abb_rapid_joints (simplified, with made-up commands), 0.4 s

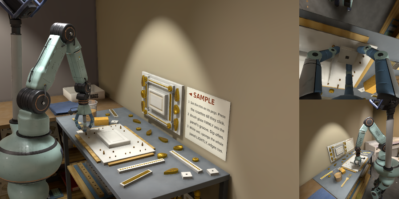R joints -31 24 134 -9 19 -36, 291 178 68, -1 -1 -100, 25 97 -1, 49, tips 0 -33 146, 27 15 147, -29 16 146. Torso joints 316. Base. Camera -226 -1560 755, 47 84 -27, 88 -48 1
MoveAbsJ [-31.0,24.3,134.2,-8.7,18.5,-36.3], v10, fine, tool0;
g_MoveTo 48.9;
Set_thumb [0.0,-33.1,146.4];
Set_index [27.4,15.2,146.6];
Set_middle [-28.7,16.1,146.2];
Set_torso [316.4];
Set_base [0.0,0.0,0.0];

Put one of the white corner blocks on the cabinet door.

MoveAbsJ [-31.1,24.7,133.9,-8.2,18.3,-36.7], v10, fine, tool0;
g_MoveTo 34.2;
Set_thumb [0.0,-28.4,144.6];
Set_index [20.2,11.3,144.5];
Set_middle [-21.6,12.9,144.1];
Set_base [-0.1,0.0,0.0];
